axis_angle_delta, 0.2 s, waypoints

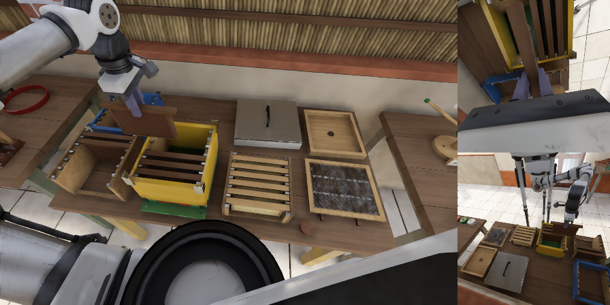R 697 108 336, 1 0 -100, -93 38 0, 20. Base. Head -15 54. Camera 240 -19 709, 56 -15 -81, -26 -97 0

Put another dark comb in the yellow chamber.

position: -1.7 -4.8 -0.2; rotation: -0.93 0.30 -0.23 0.3; gripper: 0.0
base: 0.0 0.0 0.0
